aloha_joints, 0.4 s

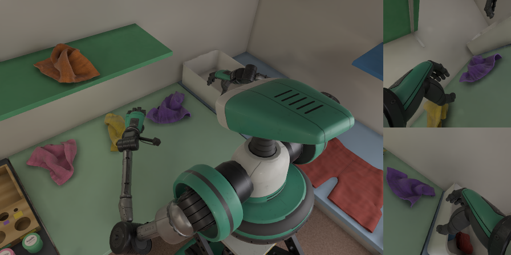R joints 20 75 -6 127 50 -64 43, 514 -312 179, 21 0 -98, 98 -1 21, 75, tips 15 3 124, 21 91 125, 4 94 125, -12 95 122, -28 96 107. L joints 34 33 -33 103 56 -29 -13, 597 45 104, 45 -44 -78, -58 51 -63, 48, tips 15 -15 124, 21 -78 125, 4 -78 125, -13 -79 122, -28 -81 109. Torso joints 214. Base. Camera -160 515 1015, 48 -50 -72, -65 -76 9
[0.586, 0.576, -0.568, 1.799, 0.970, -0.514, -0.226, 0.50, 0.015, -0.015, 0.124, 0.021, -0.078, 0.125, 0.004, -0.078, 0.125, -0.013, -0.079, 0.122, -0.028, -0.081, 0.109, 0.355, 1.315, -0.111, 2.217, 0.866, -1.119, 0.753, 0.78, 0.015, 0.003, 0.124, 0.021, 0.091, 0.125, 0.004, 0.094, 0.125, -0.012, 0.095, 0.122, -0.028, 0.096, 0.107, 0.214, 0.000, 0.000, 0.000]

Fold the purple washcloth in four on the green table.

[0.614, 0.546, -0.630, 1.713, 1.060, -0.419, -0.335, 0.44, 0.015, -0.019, 0.124, 0.021, -0.077, 0.125, 0.004, -0.076, 0.125, -0.013, -0.078, 0.122, -0.028, -0.080, 0.109, 0.261, 1.182, -0.211, 2.365, 0.427, -1.113, 0.974, 0.64, 0.015, 0.010, 0.124, 0.021, 0.084, 0.125, 0.004, 0.086, 0.125, -0.012, 0.089, 0.122, -0.028, 0.087, 0.109, 0.214, 0.000, 0.000, 0.000]
